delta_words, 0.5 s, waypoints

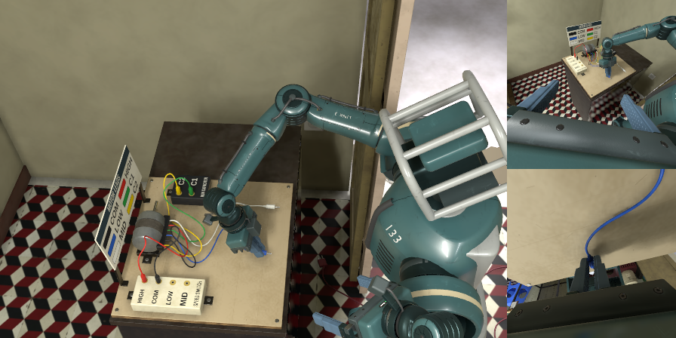R -58 1368 911, 41 91 -6, 16 -1 99, 10. L 107 1026 570, -61 52 59, 73 11 67, 110. Base. Camera 1398, -4 75 66, 100 5 0

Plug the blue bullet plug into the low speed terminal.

R left 53 up 65 near 21 tipaway 1 ccw 4 tipleft 28 close 10 L right 1 B500500500
